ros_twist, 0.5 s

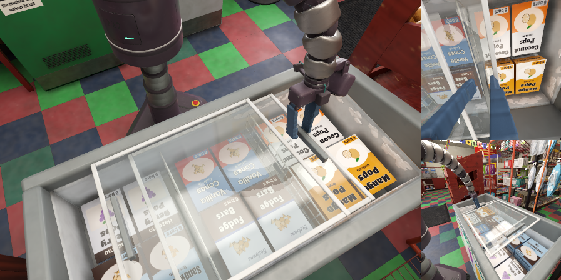R 238 668 801, 17 16 -97, -71 71 -1, 40. Camera 769 516 1540, -47 -15 -87, -30 95 0

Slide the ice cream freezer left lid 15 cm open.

twist: {linear: {x: 0.000, y: 0.001, z: -0.006}, angular: {x: -0.01, y: 0.00, z: 0.00}}
gripper: {position: 0.011}
